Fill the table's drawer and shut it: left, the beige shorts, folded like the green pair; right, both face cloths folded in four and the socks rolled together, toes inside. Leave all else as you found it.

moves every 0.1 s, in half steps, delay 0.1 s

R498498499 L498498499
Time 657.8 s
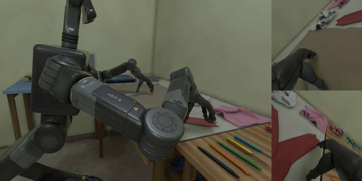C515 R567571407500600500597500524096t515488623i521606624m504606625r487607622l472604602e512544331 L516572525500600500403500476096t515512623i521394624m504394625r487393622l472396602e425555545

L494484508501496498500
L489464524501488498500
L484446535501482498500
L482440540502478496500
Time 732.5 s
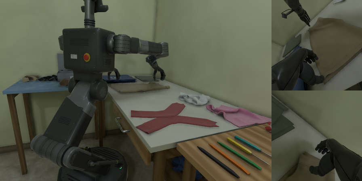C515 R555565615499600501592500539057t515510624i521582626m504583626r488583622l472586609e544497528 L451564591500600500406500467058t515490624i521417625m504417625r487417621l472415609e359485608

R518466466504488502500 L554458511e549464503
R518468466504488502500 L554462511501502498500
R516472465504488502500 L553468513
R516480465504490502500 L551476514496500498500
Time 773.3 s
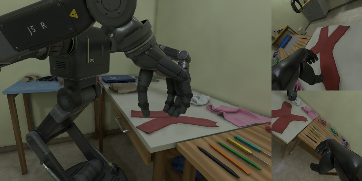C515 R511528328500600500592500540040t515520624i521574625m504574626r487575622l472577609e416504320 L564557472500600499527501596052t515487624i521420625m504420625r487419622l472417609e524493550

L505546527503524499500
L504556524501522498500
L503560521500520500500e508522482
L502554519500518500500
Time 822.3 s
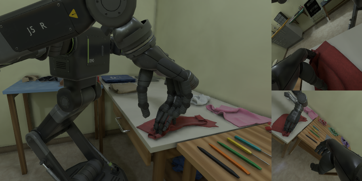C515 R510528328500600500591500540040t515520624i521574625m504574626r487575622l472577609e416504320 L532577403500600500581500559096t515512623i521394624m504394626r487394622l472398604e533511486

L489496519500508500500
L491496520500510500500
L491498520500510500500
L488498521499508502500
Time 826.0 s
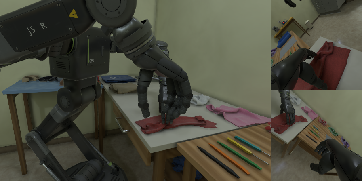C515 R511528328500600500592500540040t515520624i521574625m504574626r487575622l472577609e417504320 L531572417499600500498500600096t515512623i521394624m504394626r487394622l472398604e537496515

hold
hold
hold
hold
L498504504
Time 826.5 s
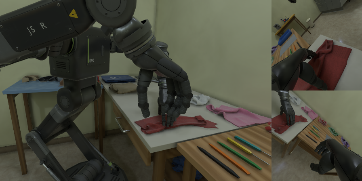C515 R510528328500600500591500540040t515520624i521574625m504574626r487575622l472577609e416504320 L532575418499600500494500600096t515512623i521394624m504394626r487394622l472398604e537497514

L499508506
L501512507
L501512507
L500510504
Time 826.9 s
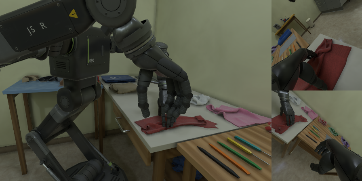C515 R510528328500600500592500540040t515520624i521574625m504574626r487575622l472577609e416504320 L532577418499600500494500600096t515512623i521394624m504394626r487394622l472398604e537498515

hold
L499502502
hold
L498502504
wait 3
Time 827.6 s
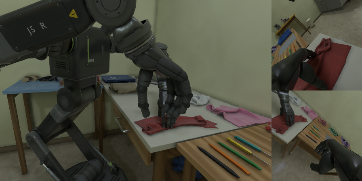C515 R510528328500600500592500540040t515520624i521574625m504574626r487575622l472577609e417504320 L532578418499600499494501600096t515512623i521394624m504393625r487394622l472398603e536499515

Lm500501500
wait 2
Lt500490501i500505501m500506500r500505500l500505503
Lt500484501i500511501m500512500r500511500l500510505
Lt500485501i500512501m500513501r500511500l500511505
Lt500487500i500513500m500513500r500511500l500511503
Lt500487500i500513500m500512500r500511500l500510501
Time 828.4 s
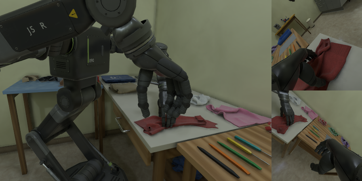C515 R510528328500600500592500540040t515520624i521574625m504574626r487575622l472577609e417504320 L532577418499600499494501600081t515499624i521403625m504403625r487404622l472408608e536499515

Lt500493500i500513500m500512500r500511500l500504500
L498502504t500494500i500507500m500506500r500510500l500503500
Li500506500m500505500r500505500
Li500503500m500501500r500504500l500503500
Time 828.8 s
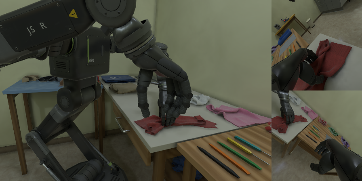C515 R510528328500600500592500540040t515520624i521574625m504574626r487575622l472577609e417504320 L532577418499600499494501600058t515489624i521415625m504416625r487417622l473416609e536499515

Lt501488499i500508500m500503500r500503500l500502500
L498502504t500499500i500504500m500503500r500501500l500499500
Lt501491499i500507500m500504500r500503499l500503500
L499502502t500505500i500502500m500501500r500499499l500499500
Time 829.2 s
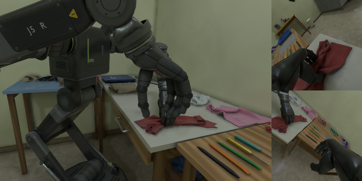C515 R510528328500600500592500540040t515520624i521574625m504574626r487575622l472577609e417504320 L532577418499600499494501600047t515481624i521419625m504420625r487421622l473419610e536499515

L498502499t500506501i500501501r500499500
L499502497t500506501
L499502497
L500502496
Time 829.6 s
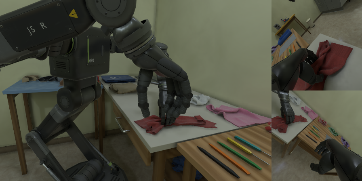C515 R510528328500600500591500540040t515520624i521574625m504574626r487575622l472577609e417504320 L532577418499600499494501600050t515486625i521422625m504421625r487420622l472418610e537499514

L500502496
L500502496t500499500
L498502495i501497500
L498502495
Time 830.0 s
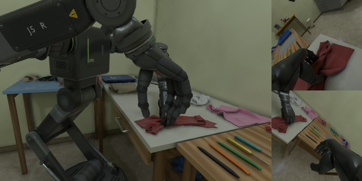C515 R510528328500600500591500540040t515520624i521574625m504574626r487575622l472577609e417504320 L532577416499600499494501600050t515486625i521423626m504421625r487420622l473418610e537499513

L500502496i501497500
L500500496i500497500
L498500495
L498502495i500497500
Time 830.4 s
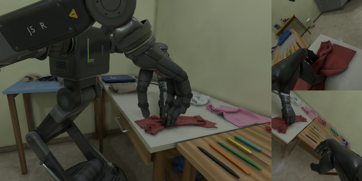C515 R510528328500600500592500540040t515520624i521574625m504574626r487575622l472577609e417504320 L532577415499600499494501600050t515486625i522421625m504421625r487420622l473418610e537499512

L500502496
L500500496
L500500496i500498501
L498500495
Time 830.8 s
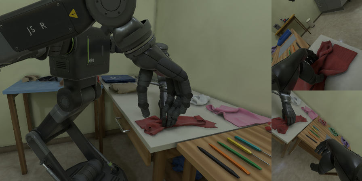C515 R510528328500600500592500540040t515520624i521574625m504574626r487575622l472577609e417504320 L532577414499600499494501600051t515486625i521420625m504421625r487420622l473418610e537500511

L498502495
L499502497i499499500
hold
hold
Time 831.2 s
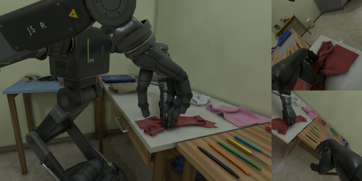C515 R510528328500600500592500540040t515520624i521574625m504574626r487575622l472577609e417504320 L532577412499600499494501600051t515486625i521420626m504421625r487420622l473418610e537500509

L499500502i500499500
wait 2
L499482502
L499464502
L500456500i500501500
L499458502500498500500
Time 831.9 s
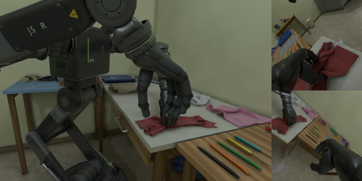C515 R511528328500600500591500540040t515520624i521574625m504574626r487575622l472577609e417504320 L532574412499600500494500600051t515486625i521419626m504421625r487420622l473418610e537498510

L505458504500488500500
L510460507500474500500
L519462511501468498500
L526464516500468500500e499480513
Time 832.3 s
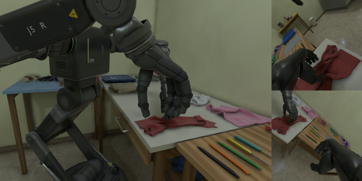C515 R510528328500600500592500540040t515520624i521574625m504574626r487575622l472577609e416504320 L533566413499600500485500599050t515486625i521421626m504421625r487420622l473418610e537494512

L534464518500468500500
L541464521500466500500
L545466523500466500500
L551470523501466498500
